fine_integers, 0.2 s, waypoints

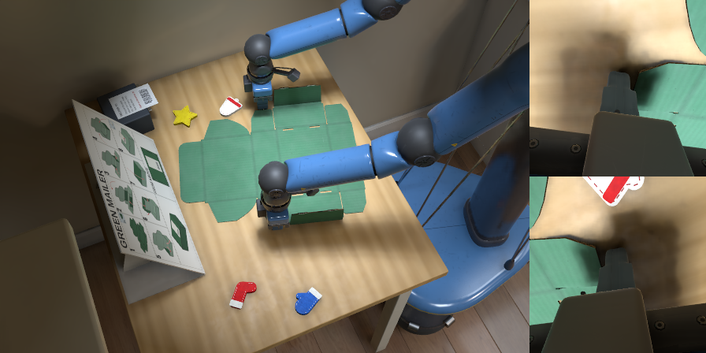R 589 -191 14, 0 0 -100, 0 -100 0, 0. L 592 182 14, 0 0 -100, 0 -100 0, 0. Base. Camera 656 898 1468, -3 -51 -86, -99 11 -3
58935,-19090,1393,-31396,22,36,0,59222,18194,1447,-31408,-1,17,0,0,0,0

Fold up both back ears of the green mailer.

58924,-18028,1854,-31400,29,5,0,59136,17137,1909,-31404,1,2,0,-3,-1,0
